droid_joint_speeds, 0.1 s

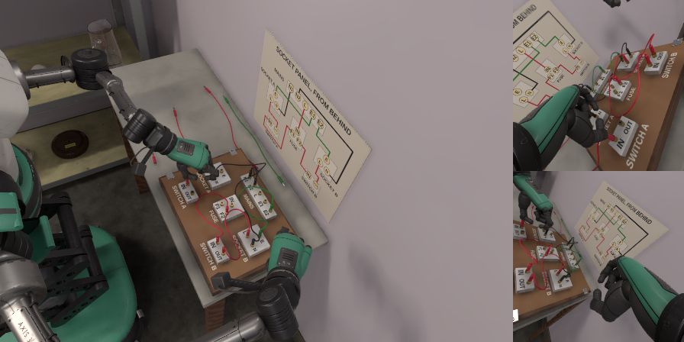R joints 114 83 -87 78 131 -67 -54, 562 -443 170, 22 21 -95, 68 67 31, 5, tips 18 33 107, 18 62 107, 6 43 75, -10 40 66, -21 39 60. L joints 92 14 -76 104 41 -74 53, 514 -144 83, 18 -8 -98, -80 57 -20, 7, tips 18 -32 106, 18 -65 108, 6 -44 74, -10 -40 66, -21 -39 60. Torso joints 152. Base. Camera 312 -644 900, 35 46 -82, 87 -48 10

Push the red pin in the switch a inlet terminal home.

[0.01, 0.02, 0.01, 0.04, -0.02, 0.01, 0.03, 0.95, 0.000, 0.000, 0.000, 0.000, 0.000, 0.000, 0.000, 0.000, 0.000, 0.000, 0.000, 0.000, 0.000, 0.000, 0.000, 0.02, 0.03, 0.04, 0.05, 0.03, -0.04, -0.01, 0.52, -0.017, 0.067, 0.008, -0.012, -0.056, 0.050, 0.000, 0.000, 0.000, 0.000, 0.000, 0.000, 0.000, 0.000, 0.000, 0.000, 0.000, 0.000, 0.00]
